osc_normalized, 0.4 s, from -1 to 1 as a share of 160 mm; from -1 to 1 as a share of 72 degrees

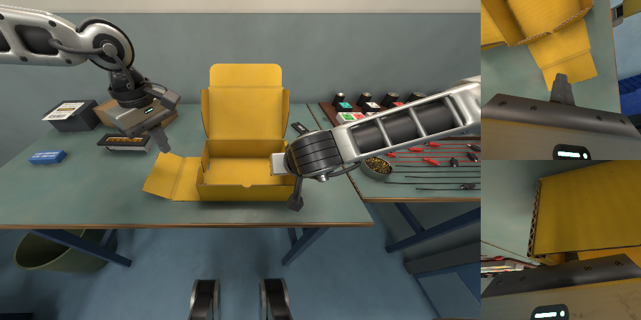R 411 -137 25, 55 -8 -83, 1 100 -9, 14. L 414 181 109, 1 -6 -100, -81 59 -4, 0. Base. Head -1 47. Camera 119 -1 375, 68 -1 -73, -2 -100 0

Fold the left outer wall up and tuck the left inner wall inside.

[0.000, 0.000, 0.000, 0.000, 0.000, 0.000, 0.78, 0.050, 0.334, -0.061, -0.029, -0.021, -0.307, 1.00, 0.000, 0.000, 0.000, 0.000, 0.000]
